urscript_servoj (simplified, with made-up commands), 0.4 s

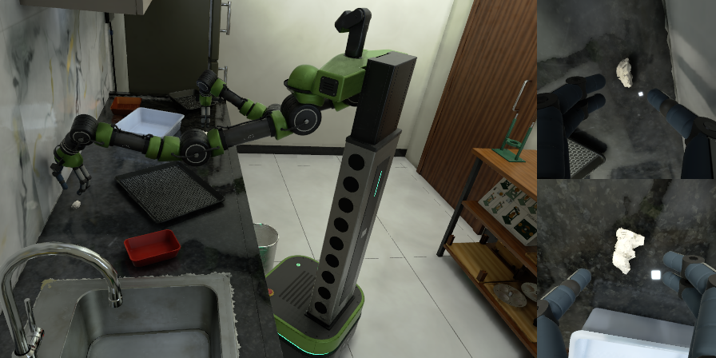R joints -26 56 61 -37 -97 -123, 722 25 940, 0 0 -100, -74 67 0, 76, tips 0 -47 146, 12 46 147, -12 46 146. L joints 50 65 42 16 -70 153, 596 782 936, -1 1 -100, 91 40 -1, 44, tips 0 31 145, 12 -30 147, -12 -30 147. Torso joints 487. Base. Camera -557 1364 1709, 47 -73 -50, -80 -59 11
right: servoj([-0.4604, 0.9693, 1.0607, -0.6477, -1.6983, -2.1380])
right: rq_move(102)
right: set_thumb([0.000, -0.047, 0.146])
right: set_index([0.012, 0.046, 0.147])
right: set_middle([-0.012, 0.046, 0.146])
left: servoj([0.8643, 1.1270, 0.7336, 0.2872, -1.2263, 2.6788])
left: rq_move(167)
left: set_thumb([0.000, 0.031, 0.145])
left: set_index([0.012, -0.030, 0.147])
left: set_middle([-0.012, -0.030, 0.147])
set_torso([0.487])
set_base([0.000, 0.000, 0.0000])

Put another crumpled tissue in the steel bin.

right: rq_move(101)
right: set_thumb([0.000, -0.047, 0.145])
right: set_index([0.012, 0.046, 0.146])
left: servoj([0.8675, 1.1243, 0.7373, 0.2923, -1.2226, 2.7013])
left: set_index([0.012, -0.030, 0.146])
left: set_middle([-0.012, -0.030, 0.146])
set_base([0.000, 0.000, -0.0006])
